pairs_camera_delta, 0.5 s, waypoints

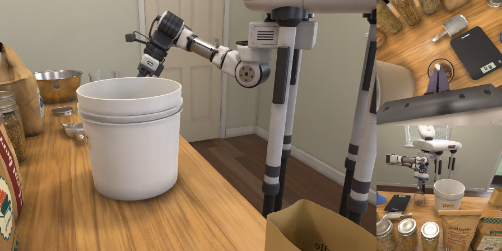R -169 -107 964, -52 82 24, -10 -34 94, 2. Camera 387, -1 -94 -33

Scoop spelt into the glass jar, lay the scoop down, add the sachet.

position x=+0 y=+0 z=+0 rotation rx=-0.2 ry=-0.3 rz=-0.1 grip=-2
